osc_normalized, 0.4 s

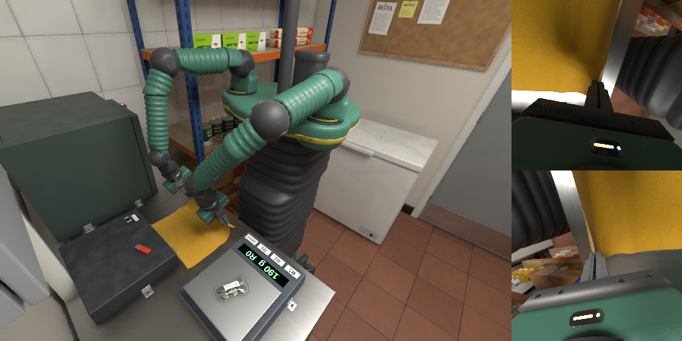R 383 -192 55, -38 0 -93, 93 -1 -38, 2. L 385 29 55, -37 1 -93, -93 1 37, 2. Base. Camera 779 517 742, -62 -53 -58, -67 74 4

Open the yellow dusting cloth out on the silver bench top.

[-0.103, -0.004, -0.175, 0.000, -0.162, -0.003, 0.98, -0.102, 0.002, -0.180, -0.001, -0.158, -0.004, 0.99, 0.000, 0.000, 0.000]
